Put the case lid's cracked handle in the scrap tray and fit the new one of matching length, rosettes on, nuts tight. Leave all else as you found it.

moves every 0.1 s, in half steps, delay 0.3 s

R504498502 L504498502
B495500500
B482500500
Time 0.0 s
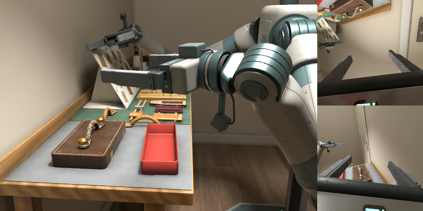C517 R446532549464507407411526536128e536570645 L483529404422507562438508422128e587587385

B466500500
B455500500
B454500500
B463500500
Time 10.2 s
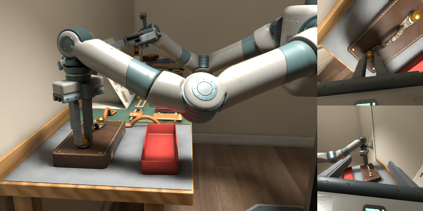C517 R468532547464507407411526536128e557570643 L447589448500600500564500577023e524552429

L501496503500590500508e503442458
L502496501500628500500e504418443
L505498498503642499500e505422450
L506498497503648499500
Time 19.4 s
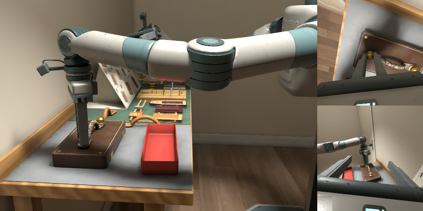C517 R468532547464507407411526536128e557570643 L447589448500600500460500592023e526529416

L504498502500344500500
L504498502500344500500
L504498502500344500500
L504498502500344500500
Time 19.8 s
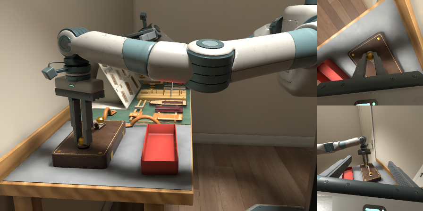C517 R467532547464507407411526536128e557570643 L447589448500600500405500530023e525531416

L504498502500344500500
L504498502500344500500
L504498502500344500500
L504498502500344500500
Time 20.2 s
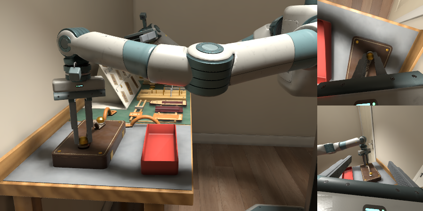C517 R467532546464507407411526536128e557570643 L446589448500600500413500451023e525532417

L504498502500344500500
L504498502500344500500
L504498502500344500500
L504498502500344500500
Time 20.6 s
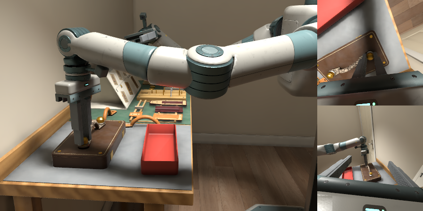C517 R467532547464507407411526536128e557570643 L446589448500600500477500403023e525534417

L504498502500344500500e493520517
L504496502500344500500
L504496502500344500500
L504496502500344500500
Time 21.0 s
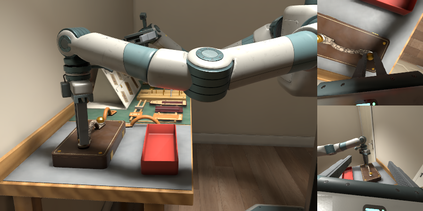C517 R467532547464507407411526536128e557570643 L446589448500600500547500412023e525535418

L504496502500344500500
L504496502500344500500
L504496502500344500500
L504496502500344500500
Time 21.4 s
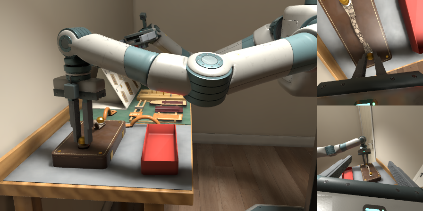C517 R467532547464507407411526536128e557570643 L446589448500600500597500475023e525538419

L504496502500352500500
L504496502500390500500
L504496502501434498500
hold
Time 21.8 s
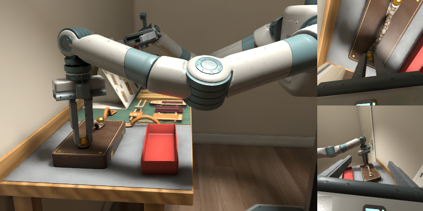C517 R467532547464507407411526536128e557570643 L447589448500600500584500554023e525540420

hold
hold
hold
L504498502500546500510
